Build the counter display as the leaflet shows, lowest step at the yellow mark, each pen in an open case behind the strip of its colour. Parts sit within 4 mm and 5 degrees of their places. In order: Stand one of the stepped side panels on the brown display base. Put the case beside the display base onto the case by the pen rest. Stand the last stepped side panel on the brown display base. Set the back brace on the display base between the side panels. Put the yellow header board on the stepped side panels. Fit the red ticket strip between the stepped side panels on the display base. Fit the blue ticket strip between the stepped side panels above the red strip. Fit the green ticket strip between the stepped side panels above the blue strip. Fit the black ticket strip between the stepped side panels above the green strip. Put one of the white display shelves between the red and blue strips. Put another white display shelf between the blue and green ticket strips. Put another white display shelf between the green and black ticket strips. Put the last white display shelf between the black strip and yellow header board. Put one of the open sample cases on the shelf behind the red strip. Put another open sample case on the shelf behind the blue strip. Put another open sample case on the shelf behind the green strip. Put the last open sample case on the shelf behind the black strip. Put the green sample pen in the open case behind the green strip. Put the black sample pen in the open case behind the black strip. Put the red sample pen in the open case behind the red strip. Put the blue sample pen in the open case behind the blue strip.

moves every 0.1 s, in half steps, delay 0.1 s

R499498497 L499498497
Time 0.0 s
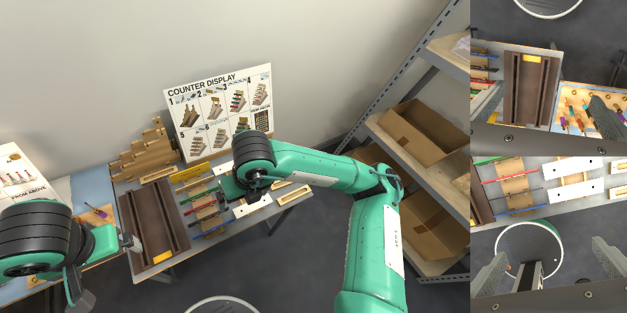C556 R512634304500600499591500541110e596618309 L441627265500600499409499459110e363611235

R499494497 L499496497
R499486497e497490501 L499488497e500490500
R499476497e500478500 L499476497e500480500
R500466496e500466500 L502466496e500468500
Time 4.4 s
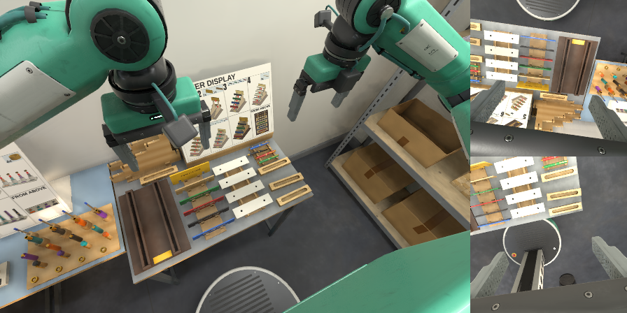C556 R552583341500600499592500540110e633567342 L480577303500600499408499460110e399561271

B523437498
B522441498
B520445498
B517451499
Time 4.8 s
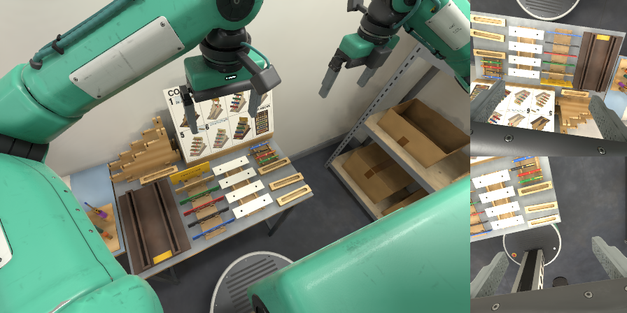C556 R573583361500600499592500539110e654567361 L501577323499600499408499461110e420561291

B515458499
B512466499
B509475499
B506485499
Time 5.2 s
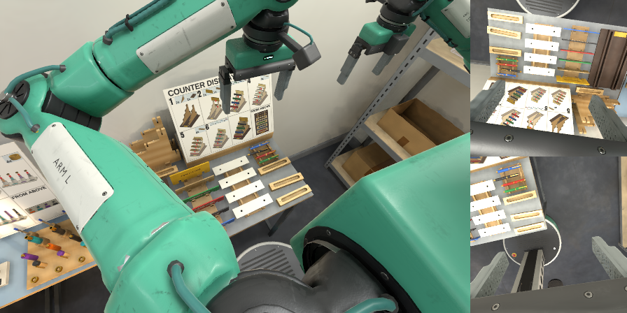C556 R587583373500600499592500539110e669567375 L515577335499600499408499461110e434561305

hold
hold
hold
hold
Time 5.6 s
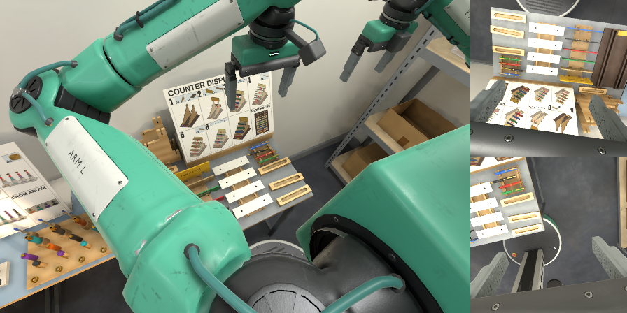C556 R588583374500600499592500539110e672567377 L516577336500600499408499461110e437561308

hold
hold
hold
hold
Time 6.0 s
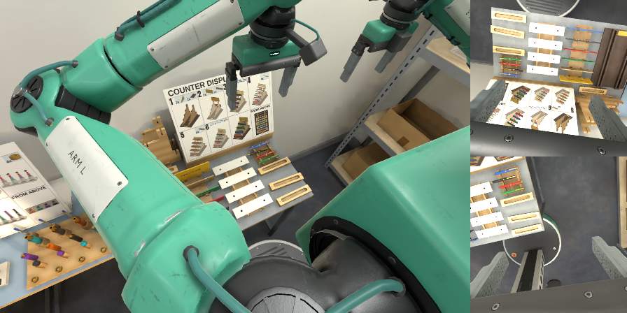C556 R589583375500600499592500539110e672567377 L516577337500600499408499461110e437561308

hold
L463516506500516500460e467482463
L430536519500534500460e436464426
L411552523502542501460e432464413
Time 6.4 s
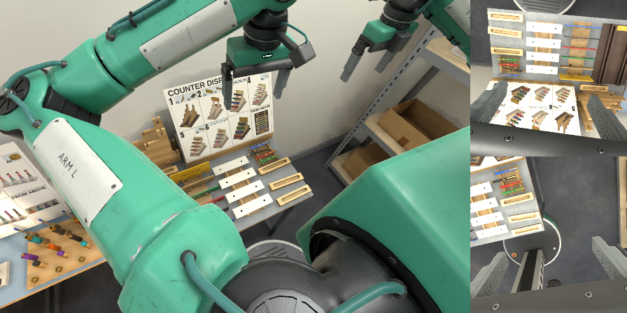C556 R589583375500600499592500539110e672567377 L512579338499600499405499469094e435559306

L410560520502542501460e444474419
L409566522500542500466e456500427
L412564525501542498500
L415568523502542501500
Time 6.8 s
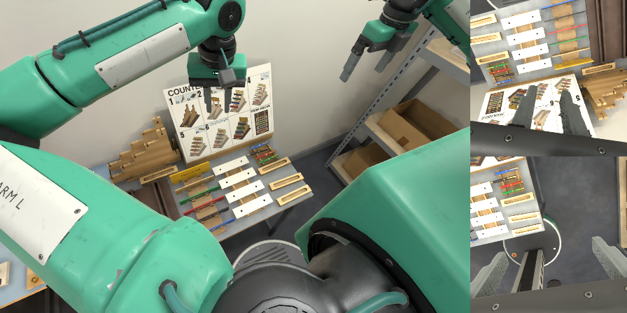C556 R588583374500600499592500539110e672567377 L492593343500600499400500500030e422554288

L415568523502542501500
L415566523502542501500
L415566523502542501500
L415566523502542501500
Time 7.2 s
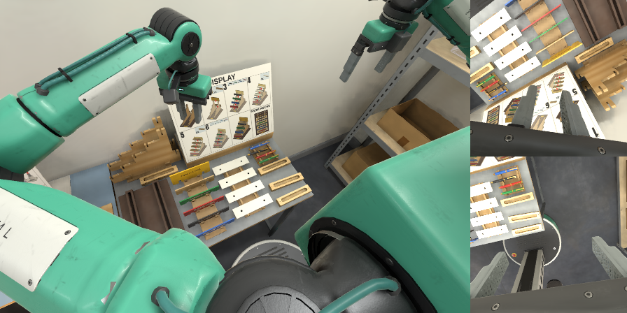C556 R588583374500600499592500539110e672567377 L474607349500600500405500530030e418561277

L415568523501542503500
L413568522501542503500
L415566523502542501500
L415566523502540501500
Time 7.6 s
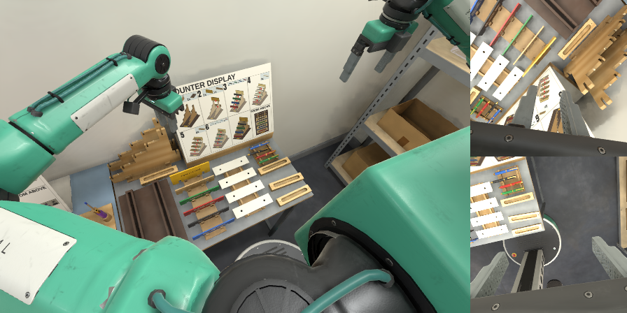C556 R588583374500600499592500539110e672567377 L456622354500600500419500558030e416566270

L417568524500540500500
L417568524500542500500
L421566524502542501500
L429562521502536501500
